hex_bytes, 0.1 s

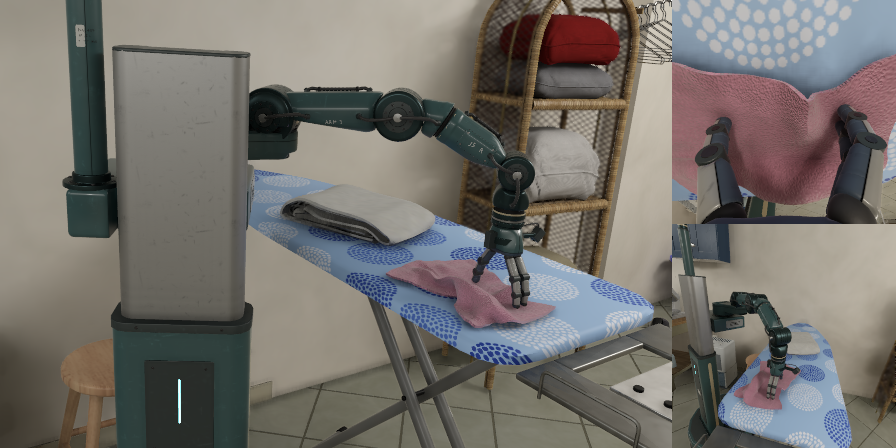R 333 468 1198, -1 100 1, 48 1 -88, 106, tips 0 -62 122, 10 59 122, -10 61 123. Camera 1385, 2 29 96, 100 -6 0

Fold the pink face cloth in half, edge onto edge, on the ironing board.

80580A7FF800800800000800800800800800800800800800
